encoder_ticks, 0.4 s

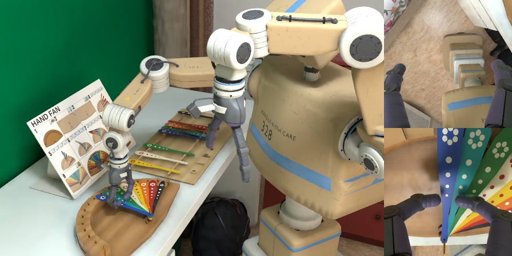R joints 95 30 -115 73 -67 8 -81, 465 -313 769, 0 0 -100, -82 -58 0, 18, tips 0 -18 130, 0 17 130. L joints 165 0 -144 84 -53 77 -107, 373 168 1168, 0 0 -100, 0 -100 0, 126, tips 0 75 146, 0 -74 147. Torso joints 436. Base. Camera 814 900 1678, -39 -80 -46, -90 44 0
3124,2388,736,2877,1284,2144,1126,18,0,-18,130,0,17,130,3922,2047,413,2998,1449,2924,831,126,0,75,146,0,-74,147,436,0,0,2048

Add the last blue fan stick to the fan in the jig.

3167,2543,743,3063,1257,2098,1134,18,0,-17,130,0,17,130,3922,2047,413,2999,1449,2924,831,126,0,75,146,0,-74,147,436,0,0,2048
